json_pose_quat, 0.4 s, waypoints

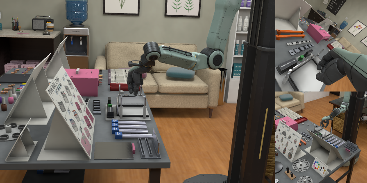R 536 29 127, 2 -5 -100, 32 -95 5, 10, tips 20 42 149, 31 70 150, 8 71 150, -13 48 80. Base. Camera 677 1608 577, -10 -96 -27, -100 9 4
{"arm": {"position": [0.536, 0.029, 0.127], "rotation": [0.025, 0.987, 0.161, 0.005], "gripper": 0.010, "thumb": [0.020, 0.042, 0.149], "index": [0.031, 0.070, 0.150], "middle": [0.008, 0.071, 0.150], "ring": [-0.013, 0.048, 0.080]}, "base": [0.000, 0.000, 0.000]}

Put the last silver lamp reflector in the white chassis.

{"arm": {"position": [0.515, 0.175, 0.130], "rotation": [0.024, 0.924, 0.381, 0.009], "ring": [-0.013, 0.048, 0.079]}}
